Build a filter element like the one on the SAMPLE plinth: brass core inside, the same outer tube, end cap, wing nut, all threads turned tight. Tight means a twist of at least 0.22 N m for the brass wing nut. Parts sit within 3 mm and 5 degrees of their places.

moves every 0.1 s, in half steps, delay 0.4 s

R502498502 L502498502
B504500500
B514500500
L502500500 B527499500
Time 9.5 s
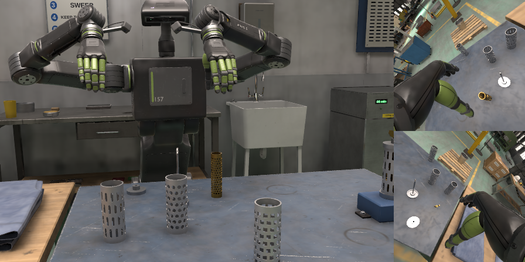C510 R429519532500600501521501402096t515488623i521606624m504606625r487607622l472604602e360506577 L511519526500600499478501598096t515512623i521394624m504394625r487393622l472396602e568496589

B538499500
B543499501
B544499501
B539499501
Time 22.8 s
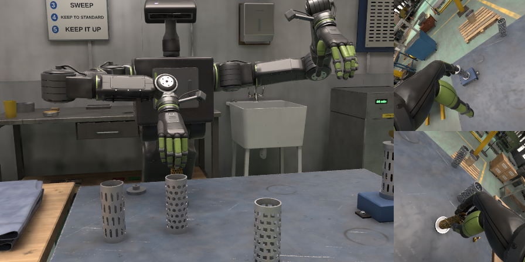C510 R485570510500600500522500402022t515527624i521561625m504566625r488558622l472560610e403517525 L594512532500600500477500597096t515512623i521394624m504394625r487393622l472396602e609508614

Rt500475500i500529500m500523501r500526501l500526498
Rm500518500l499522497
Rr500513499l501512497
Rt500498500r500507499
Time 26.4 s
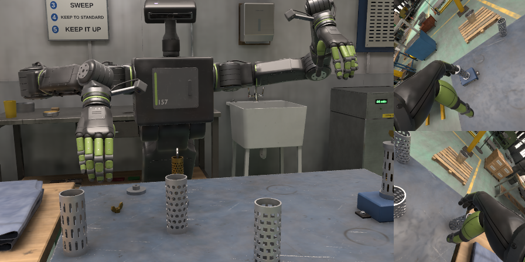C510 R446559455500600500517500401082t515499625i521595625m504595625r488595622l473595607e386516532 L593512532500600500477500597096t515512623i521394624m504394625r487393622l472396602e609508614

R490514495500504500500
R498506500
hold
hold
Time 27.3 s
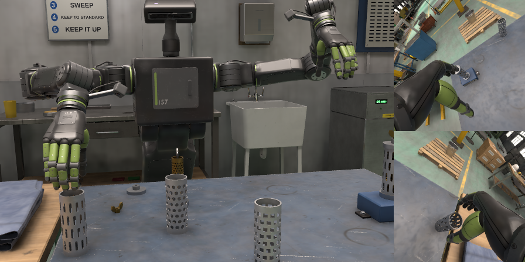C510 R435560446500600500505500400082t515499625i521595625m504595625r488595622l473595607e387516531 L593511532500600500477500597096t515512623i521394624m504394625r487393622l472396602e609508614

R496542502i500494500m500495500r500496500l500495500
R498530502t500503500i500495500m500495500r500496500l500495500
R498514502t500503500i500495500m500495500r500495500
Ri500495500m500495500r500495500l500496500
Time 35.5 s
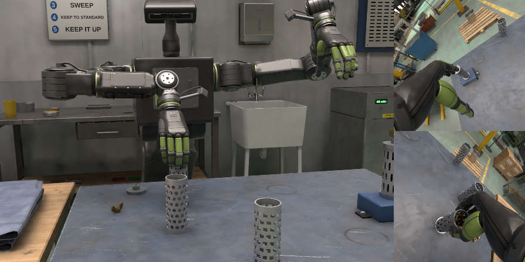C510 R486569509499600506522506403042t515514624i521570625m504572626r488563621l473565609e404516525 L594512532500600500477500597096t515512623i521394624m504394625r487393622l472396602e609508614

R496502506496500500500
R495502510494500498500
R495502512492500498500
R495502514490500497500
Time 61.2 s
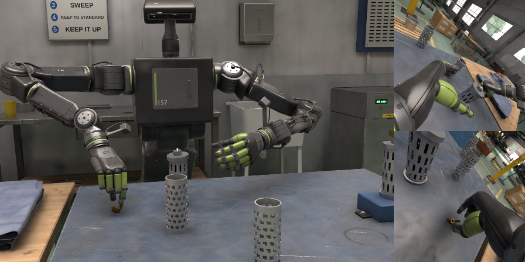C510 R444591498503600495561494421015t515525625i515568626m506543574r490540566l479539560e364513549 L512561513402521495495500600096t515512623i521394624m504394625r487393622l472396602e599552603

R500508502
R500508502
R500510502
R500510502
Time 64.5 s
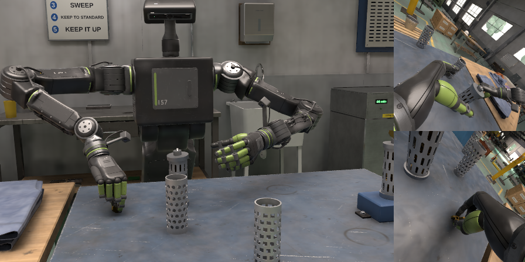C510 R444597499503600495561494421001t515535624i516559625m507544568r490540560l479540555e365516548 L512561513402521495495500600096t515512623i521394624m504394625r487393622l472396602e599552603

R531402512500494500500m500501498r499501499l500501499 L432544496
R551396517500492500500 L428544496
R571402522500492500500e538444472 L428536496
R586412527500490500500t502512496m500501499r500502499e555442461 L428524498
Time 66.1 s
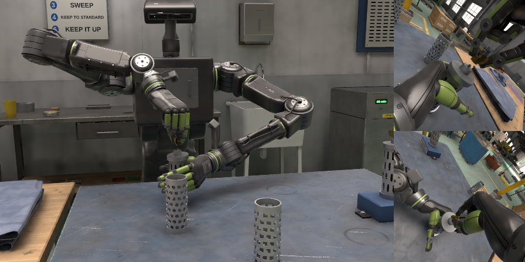C510 R485554510504600496574494432002t516535624i516559625m507546563r490543556l478542551e390491535 L475577509402520495495500600096t515512623i521394624m504394625r487393622l472396602e582545572

L500498502t503487503i501510503r499511502
Lt503474504i502511503m499511501r497511502
Lt502474502i503511503m499511500r496512502
Lt502472499i503512502m500511499r497511501
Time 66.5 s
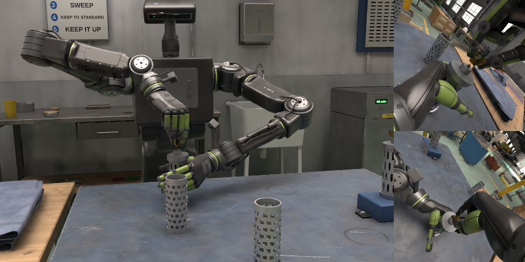C510 R484555510505600496574494433002t516535624i516559625m507546563r490543556l478542551e390491535 L475577509402521495495500600096t515512623i521394624m504394625r487393622l472396602e582545572

Lt503473496i502512501m500511499r499511500
Lt503474494i500511501m501511499r500511500
Lt503475491i499511500m500511498r501511499
Lt502476489i499511500m500510498r501511499
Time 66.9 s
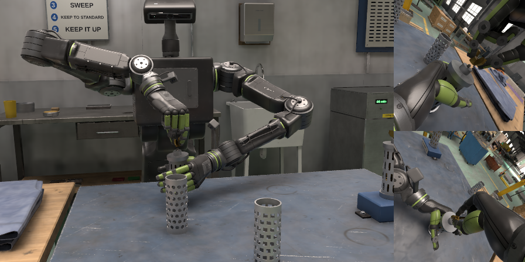C510 R484555510505600496574494433002t516535624i516559625m507546563r490543556l478542551e390491535 L475577509402521495495500600068t518489627i523405627m503408626r485406624l472396602e582545572

Lt501477487i499511499m500510497r501511498
Lt500478486i500511499m501510497r501511498
Rt503512496 Lt500480487i500511499m501510496r501510497
Lt500487493i500507500m500509496r501510497
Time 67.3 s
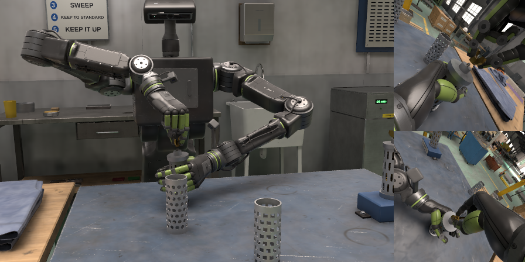C510 R484555510505600496574494433002t516535624i516559625m507546563r490543556l478542551e390491535 L475577510402521495495500600025t521460622i525418628m504422625r485420624l471396602e582545572

L500500502m500509495r501510497
R502498502 L500502502
L502506502
L502508504m500508495r501509495
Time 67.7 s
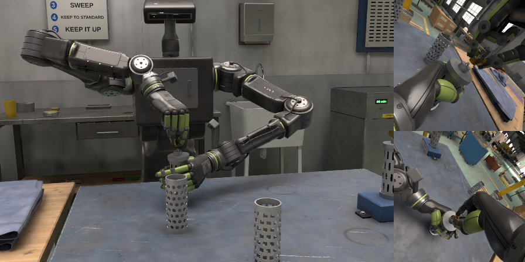C510 R484555510505600496574494433002t516535624i516559625m507546563r490543556l478542551e390491535 L475577509402520495495500600006t521450615i525423628m504435621r486434621l471396602e582545572

Lt500490495i500504500m500508494r501509495
Lm501508494r501507497
Lm501507494r500503500
Lt499489495i499504500m500507494r500501500
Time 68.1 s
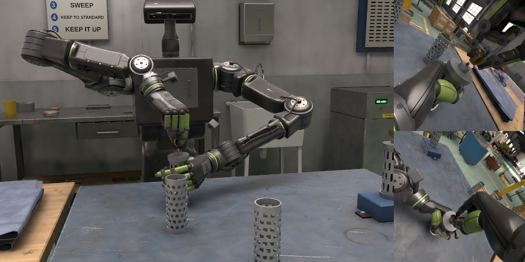C510 R484555510505600496574494433002t517535624i516559625m507546563r490543556l478542551e390491535 L475577509402520495495500600004t522452617i525423628m504444616r487443619l472396602e582545572

Lm500507493
Rt500512496 L500508506
R500500498 Lm501506493
R500502494
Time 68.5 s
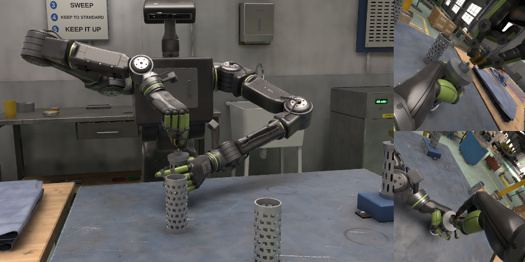C510 R484555510505600496574494433002t517535624i516559625m507546563r490543556l478542551e390491535 L475577509402521495495501600000t522453617i526423628m505454609r488447616l472396602e582546572

R500502494 L502510506
R502502496 Lm500503497
R502506500
R500508502 Li500502500
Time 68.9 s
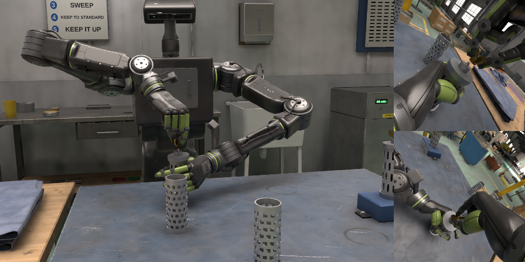C510 R484555510505600496574494433002t516536624i516559625m507546563r490543556l478542551e390492535 L475577509402521495495501600000t522454617i525423628m505457605r488447616l472396602e582546572

R500508502
R502498502
R502496502
hold
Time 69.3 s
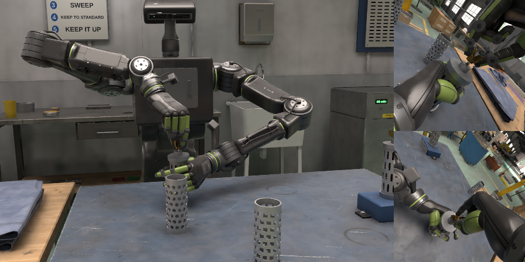C510 R485556508505600496574494433002t516536624i516559625m507546563r490543556l478542551e390492534 L475577509402521495495501600000t522454617i525423628m505458605r488447616l472396602e582546572

hold
hold
hold
hold
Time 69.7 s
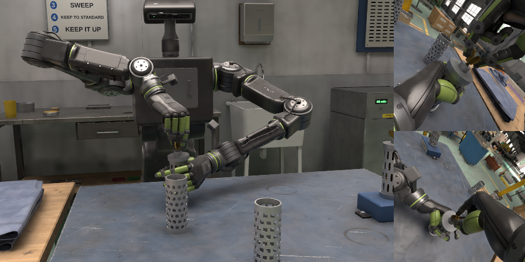C510 R485556508505600496574494433002t516536624i516560625m507546563r490543556l478542551e390493534 L475577509402521495495501600000t522454617i525423628m505458605r488447616l472396602e582546572

R500498502t502511497i501488496
R500500502
R500504502
R500508504
R500498502
hold
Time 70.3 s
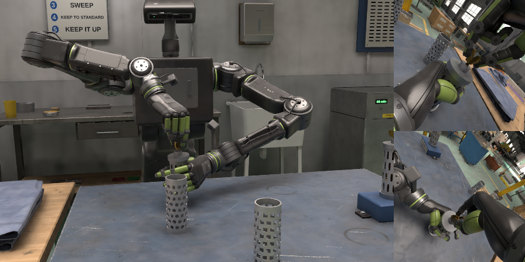C510 R485556508505600496574494433002t516536624i516560625m507546563r490543556l478542551e390493534 L475577509402521495495501600000t522454617i525423628m505458605r488447616l472396602e582546572

hold
hold
hold
hold
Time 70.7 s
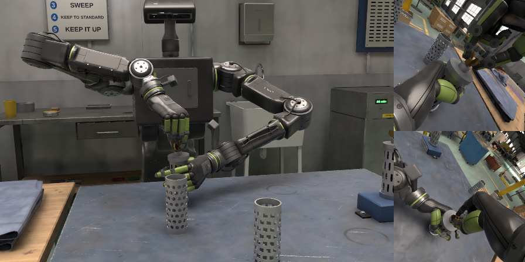C510 R484557509505600496574494433002t517536624i516559625m507546563r490543556l478542551e390493534 L475577509402521495495501600000t522454617i525423628m505458605r488447616l472396602e582546572

R502494502
R502490502
R502490504
R502492504
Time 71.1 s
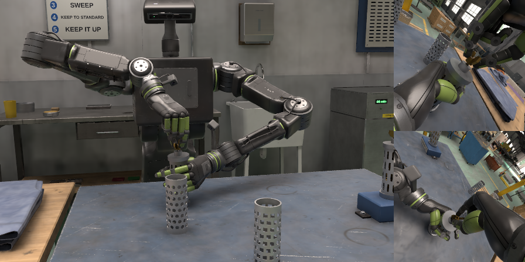C510 R484557508505600496574494433002t517535624i516559625m507546563r490543556l478542551e390493534 L475577509402521495495501600000t522454617i525423628m505458605r488447616l472396602e582546572

R502494502
hold
hold
R500498502
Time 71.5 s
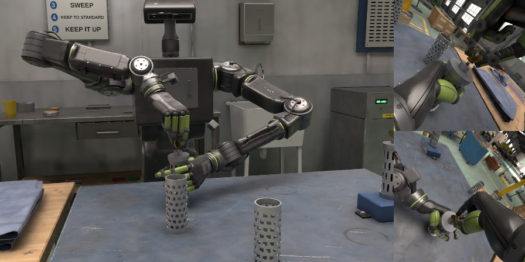C510 R485555509505600496574494433002t517535624i516559625m507546563r490543556l478542551e390492534 L475577509402521495495501600000t522454617i525423628m505458605r488447616l472396602e582546572

hold
R502502500
R504504498
R504506498t500512496i502488496
R502508500
R500508502
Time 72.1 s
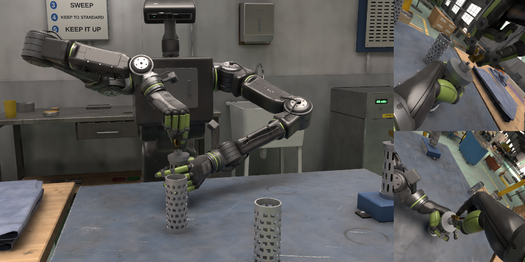C510 R485555509505600496574494433002t517535624i516559625m507546563r490543556l478542551e390492534 L475577509402521495495501600000t522454617i525423628m505458605r488447616l472396602e582546572

R500498502
hold
hold
hold
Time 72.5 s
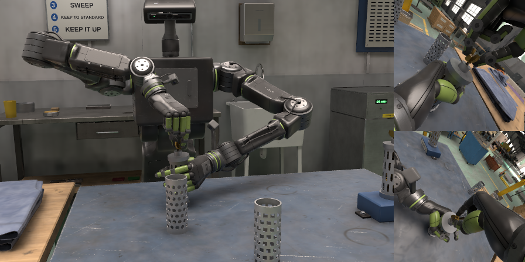C510 R485556508505600496574494433002t516536624i516559625m507546563r490543556l478542551e391493534 L475577509402521495495501600000t522454617i525423628m505458605r488447616l472396602e582546572

hold
hold
hold
R500498504
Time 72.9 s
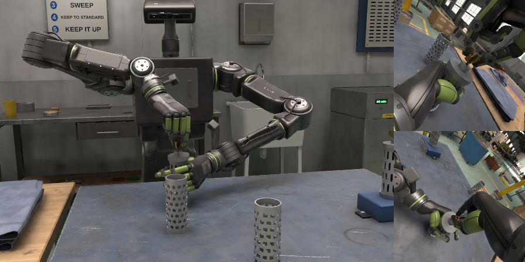C510 R485556508505600496574494433002t516536624i516559625m507546563r490543556l478542551e391493534 L475577509402521495495501600000t522454617i525423628m505458605r488447616l472396602e582546572

R498500506
R498502504
R498506504
R500510502
R500498502
hold
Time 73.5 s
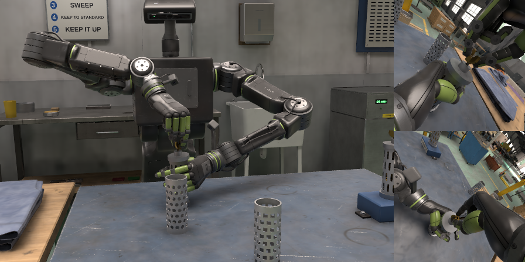C510 R485556508505600496574494433002t516536624i516559625m507546563r490543556l478542551e390493534 L475577509402521495495501600000t522454617i525423628m505458605r488447616l472396602e582546572

hold
hold
hold
hold
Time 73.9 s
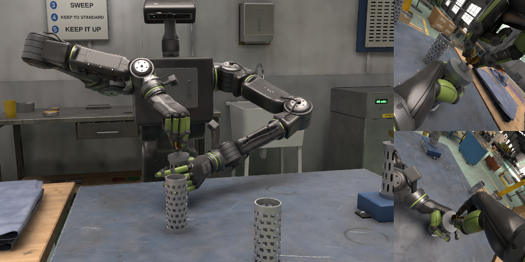C510 R485556509505600496574494433002t515536624i516560625m507546563r490543556l478542551e390493534 L475577509402521495495501600000t522454617i525423628m505458605r488447616l472396602e582546572

R500494502
R500490502
R500490500
R502490500
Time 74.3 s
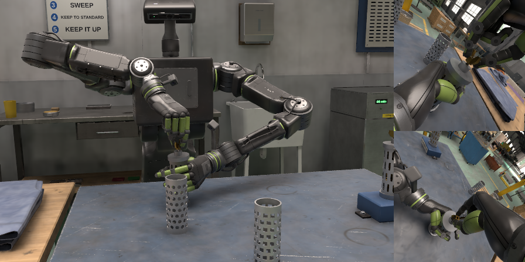C510 R485557509505600496574494433002t515536624i516559625m507546563r490543556l478542551e390493534 L475577509402521495495501600000t522454617i525423628m505458605r488447616l472396602e582546572

hold
hold
R500498502
hold
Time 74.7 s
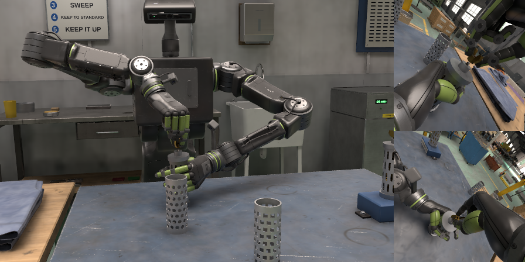C510 R485555509505600496574494433002t515536624i516560625m507546563r490543556l478542551e390493534 L475577509402521495495501600000t522454617i525423628m505458605r488447616l472396602e582546572

hold
R500502502
R500504504
R500506504
R500508502
R500508502
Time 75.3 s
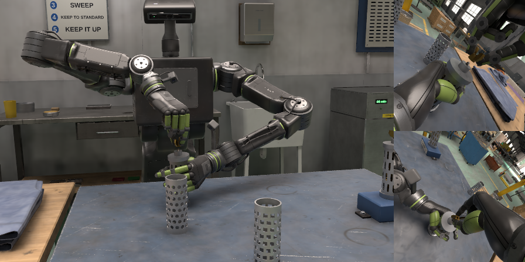C510 R485555509505600496574494433002t515536624i516560625m507546563r490543556l478542551e390492534 L475577509402521495495501600000t522454617i525423628m505458605r488447616l472396602e582546572

R500508502
R500508502
R502508502
R500506502
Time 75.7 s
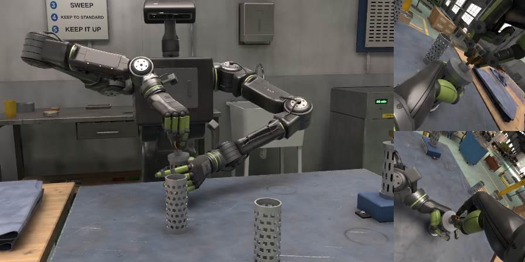C510 R485556509505600496574494433002t515536624i516560625m507546563r490543556l478542551e390493534 L475577509402521495495501600000t522454617i525423628m505458605r488447616l472396602e582546572

R500498502
hold
hold
hold
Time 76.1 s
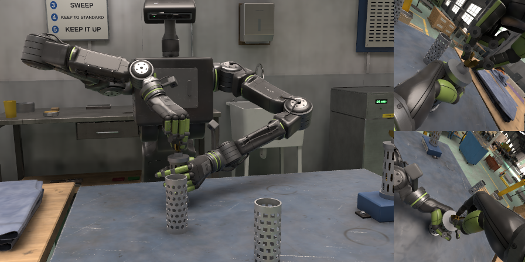C510 R485558509505600496574494433002t516536624i516559625m507546563r490543556l478542551e390494534 L475577509402521495495501600000t522454617i525423628m505458605r488447616l472396602e582546572

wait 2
R500498502500510500500t500507498i501492498
R500498502500520500500t500502500i500498500
R500498502500524500500t500498500i500501500
R500500500500524500500t501497500i500503500
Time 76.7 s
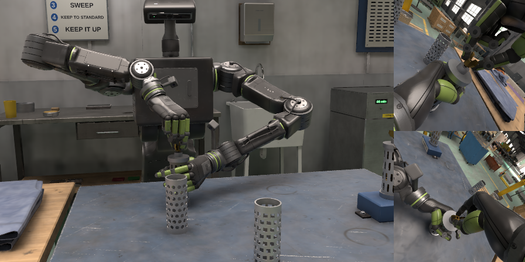C510 R485558509505600496574494433002t516536624i516559625m507546563r490543556l478542551e390494534 L475577509402521495495501600000t522454617i525423628m505458605r488447616l472396602e582546572

R502500500500524500500i500502499
R502498502500522500500
R502498502500522500500t500499500
R502498502500530502500t500499500m500500502r500499502l500499501
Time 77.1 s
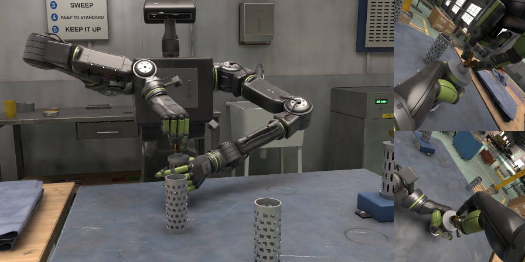C510 R485558509504600495566494425004t515535625i515561626m507546563r490543556l478542551e392494533 L475577509402521495495501600000t522454617i525423628m505458605r488447616l472396602e582546572

R502496502500558502500m500501504l500498504
R504494502500588500500m500498506r500498506l500499503e595472484
R504494502500604500500t499499500m500496506r500499504
R502492500500610500500m500497505l501499503
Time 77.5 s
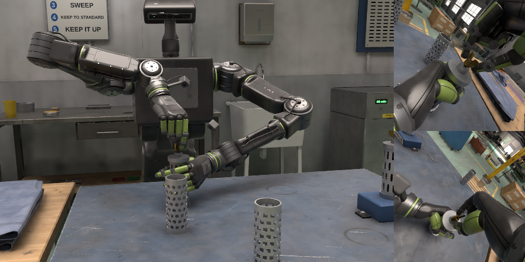C510 R485558509504600495552494415007t516532624i516563625m507546563r490543556l478542551e396493532 L475577509402521495495501600000t522454617i525423628m505458605r488447616l472396602e582546572

R502492502500610500500r500500502
R500494502500608502500e604492504
R500496504500608502500t502501500m499501501r500500502l500500502e601476518
R500496502500610502500t502502500m499501503r500499503l500500503e591480522
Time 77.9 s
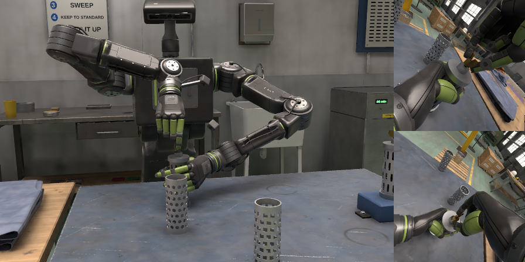C510 R485557509500600495497495400007t515531624i516563625m507543569r490541561l478540554e413489529 L475577509402521495495501600000t522454617i525423628m505458605r488447616l472396602e582546572

R500496502500610500500t501507499i500495499m500501502l500500501e577494519
R500496502500608500500t502511497i501491498m500501498r500500498l501501498
R500496502500606500500i501491497m500500497r500500497
R500500500500606500500i501494498m500500497r500500497l501501497
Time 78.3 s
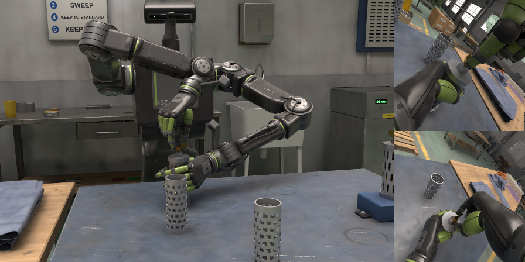C510 R485557509496600496426494433008t514530625i516564625m507542571r490541563l479539557e434486529 L475577509402521495495501600000t522454617i525423628m505458605r488447616l472396602e582546572

R498500500500608498500t501503499i500497499m500500497r500500497l500500498e513532491
R498500502500608498500t501501500i500499500m500500497l500500498
R498500500500608500500m500500497r500501498l500501498
R498500500500596500500t501500500i500499500
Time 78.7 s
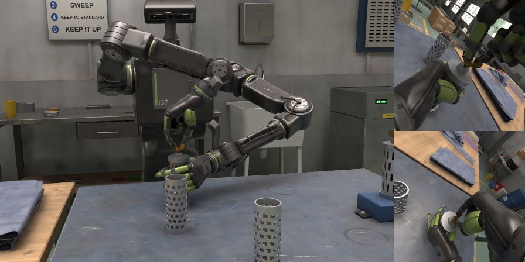C510 R485556509494600500400494508002t515535623i516560625m506544571r490540563l479540557e447489531 L475577509402521495495501600000t522454617i525423628m505458605r488447616l472396602e582546572

R498500502500538500500t501499500i499500500m500500501r500501500l500500501e488504495
R498500502500480498500i499501500r500500501
R500498502500470500500t501499501m500500503r500500502l500499502 L500508506
R500500502500486500500t501497501r500500502
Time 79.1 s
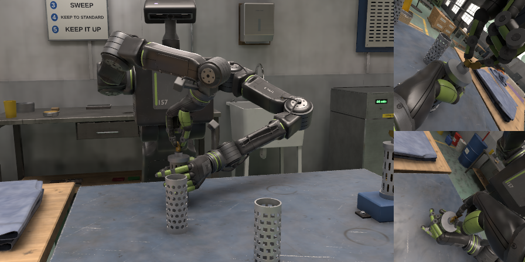C510 R485556509496600504436494577000t515536623i516560624m506544567r490540560l479540554e446495529 L475577509402521495495501600000t522454617i525423628m505458605r488447616l472396602e582546572

R498500502500496500500t500495501i500502501m500500505r500499505l501499504
Rt500495501m500500505l501499503
Rm500500502
Rt500499500m500500502l500500501
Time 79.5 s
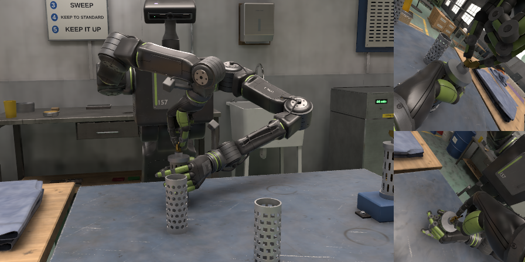C510 R485556509496600505442494581002t515535623i516561625m506543569r490541561l478540555e446495529 L475577509402521495495501600000t522454617i525423628m505458605r488447616l472396602e582546572

hold
R496498502t500501500
hold
hold
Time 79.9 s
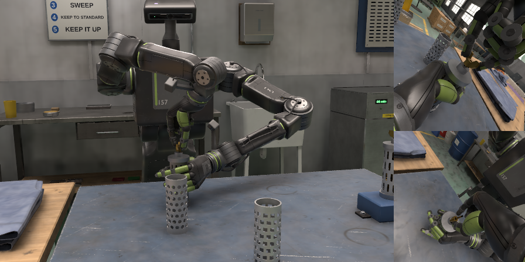C510 R485556509496600505440494580008t515530624i516563626m507543574r490540566l479539559e446495529 L475577509402521495495501600000t522454617i525423628m505458605r488447616l472396602e582546572

hold
R498494502500456500500
R498488502500412500500e525472518
R500484502500392500500e513468515
R498484502500392500500e493468510
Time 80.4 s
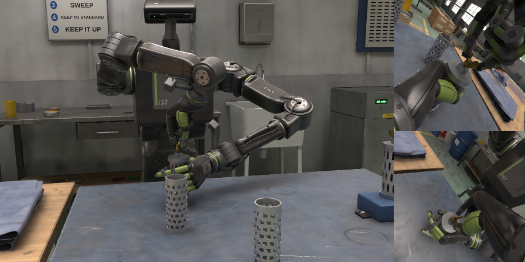C510 R485556509496600505440494580007t515531625i516563626m507543575r490540566l479539559e445495529 L475577509402521495495501600000t522454617i525423628m505458605r488447616l472396602e582546572

R498484500498392500500e485452515
R498484502498392502500e477444521
R496486502500392502500e461452514
R496492502500394500500e445462507
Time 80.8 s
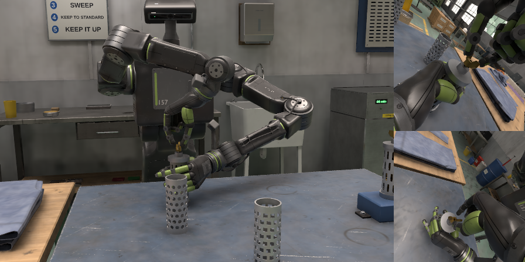C510 R485554509495600502405494530007t515531625i516563626m507543575r490540566l479539559e448490531 L475577509402521495495501600000t522454617i525423628m505458605r488447616l472396602e582546572

R498496502500394500500e430478498
R498498502500392500500
R498496500500392500500
R498496502500394500500
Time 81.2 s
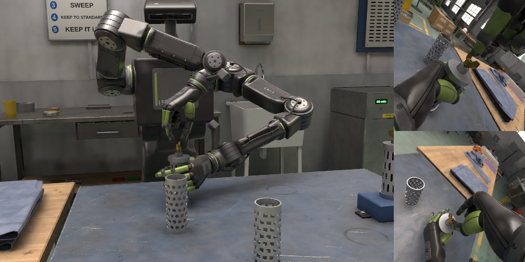C510 R485551509495600497412494452007t515531625i516563626m507543575r490540566l479539559e442480534 L475577509402521495495501600000t522454617i525423628m505458605r488447616l472396602e582546572

R498498502500394500500
R498498502500394500500
R496498500500394500500e389532513
R496502500500400500500e407528518
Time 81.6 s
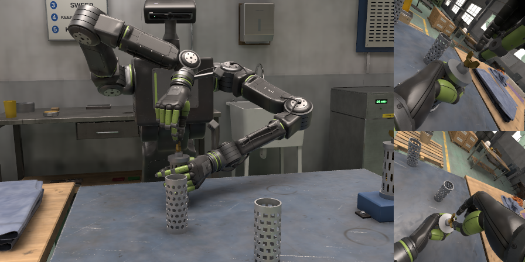C510 R485551509498600494473494404007t515531625i516563626m507543575r490540566l479539559e424476534 L475577509402521495495501600000t522454617i525423628m505458605r488447616l472396602e582546572

R498516498500436498500
R500532498500480498500
R502528500502532500500e529502486
R502512500502574500500e567480484
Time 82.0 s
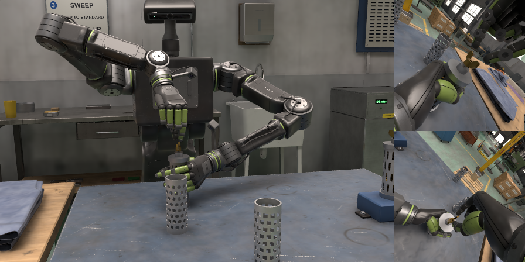C510 R485551509502600494549494413007t515531625i516563626m507543575r490540566l479539559e401481535 L475577509402521495495501600000t522454617i525423628m505458605r488447616l472396602e582546572

R502500500500598498500e595472484
R500498502498610500500
R500498500500618500500
R500500500500620500500
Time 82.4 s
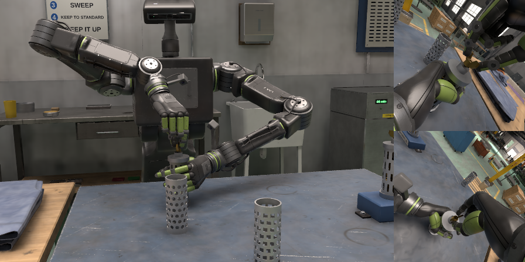C510 R485556509502600495551495414007t515531625i516563626m507543575r490540566l479539559e397485535 L475577509402521495495501600000t522454617i525423628m505458605r488447616l472396602e582546572

R498500502500618502500i499500500e612508499
R498498502500618502500
R500498502500618502500t502502499
R500500502500616500500
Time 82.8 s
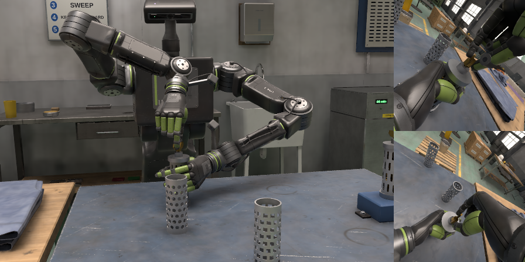C510 R485556509499600495474495404008t514530625i516563626m507543575r490540566l479539559e419480532 L475577509402521495495501600000t522454617i525423628m505458605r488447616l472396602e582546572

R498500502500616500500e556530501
R498498502500616500500
R498498502500616500500t502502500
R496500500500614498500i499499499e509532491
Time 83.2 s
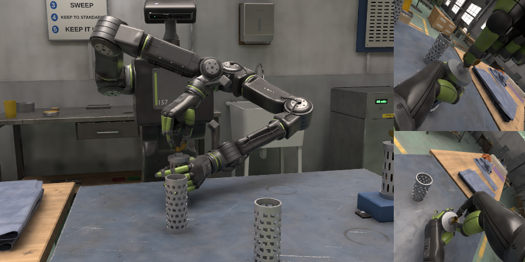C510 R485556509495600497409494458008t514530624i515563626m507543575r490540566l479539559e439484531 L475577509402521495495501600000t522454617i525423628m505458605r488447616l472396602e582546572

R496500500500614498500
R496498502500616500500
R496494502500564500500
R496490502500470498500e512488507
